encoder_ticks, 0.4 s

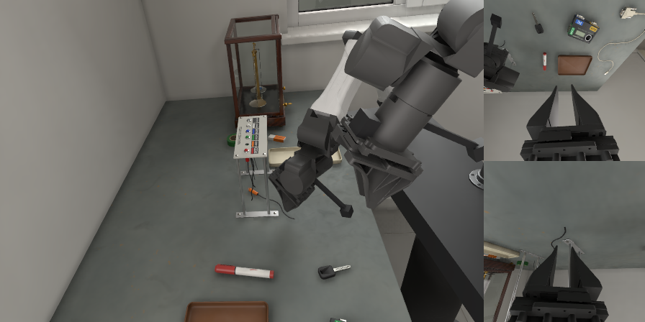R joints 43 44 81 52 127 85, 436 -45 826, 45 -41 -80, 68 73 1, 25. L joints 15 -4 84 71 97 13, 368 230 1090, 50 0 -87, 0 100 -1, 25. Camera 554 592 1445, -1 -81 -58, -99 9 -11
2534,2543,2968,2638,3492,3012,25,2217,2005,3004,2852,3153,2199,25

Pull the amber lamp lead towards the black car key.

2533,2570,2945,2656,3507,3038,25,2217,2005,3004,2852,3153,2199,25
